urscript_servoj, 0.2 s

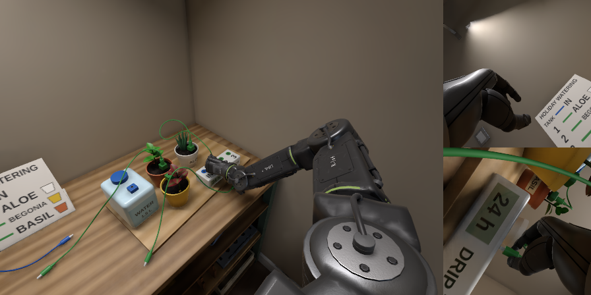R joints 76 73 -122 92 -56 -42 70, 564 -481 89, 73 -64 -23, 65 76 0, 0, tips 12 30 104, 15 48 105, 5 38 53, -8 36 47, -18 35 43. L joints -1 19 -1 132 10 -34 3, 532 211 251, 85 -4 -53, -52 20 -83, 14, tips 13 -21 105, 13 -58 105, 6 -37 62, -8 -33 55, -18 -34 49. Torso joints 799. Base. Head -46 37. Camera 113 -63 623, 55 -57 -61, -72 -70 0
servoj([1.3206, 1.2708, -2.1372, 1.5978, -0.9860, -0.7273, 1.2240]) # right
rq_move(255) # right
set_thumb([0.012, 0.030, 0.104]) # right
set_index([0.015, 0.048, 0.105]) # right
set_middle([0.005, 0.038, 0.053]) # right
set_ring([-0.008, 0.036, 0.047]) # right
set_little([-0.018, 0.035, 0.043]) # right
servoj([-0.0169, 0.3279, -0.0133, 2.3032, 0.1757, -0.5999, 0.0443]) # left
rq_move(209) # left
set_thumb([0.013, -0.021, 0.105]) # left
set_index([0.013, -0.058, 0.105]) # left
set_middle([0.006, -0.037, 0.062]) # left
set_ring([-0.008, -0.033, 0.055]) # left
set_little([-0.018, -0.034, 0.049]) # left
set_torso([0.799])
set_base([0.000, 0.000, 0.0000])
set_head([-0.8017, 0.6522])

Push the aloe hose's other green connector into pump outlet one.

servoj([1.3194, 1.2732, -2.1383, 1.5997, -0.9872, -0.7274, 1.2246]) # right
set_thumb([0.017, 0.047, 0.097]) # right
set_index([0.017, 0.030, 0.097]) # right
set_ring([-0.008, 0.036, 0.048]) # right
servoj([-0.0165, 0.3274, -0.0137, 2.3039, 0.1750, -0.6010, 0.0441]) # left
set_index([0.013, -0.059, 0.106]) # left
set_middle([0.006, -0.037, 0.061]) # left
set_base([0.000, 0.000, -0.0005])
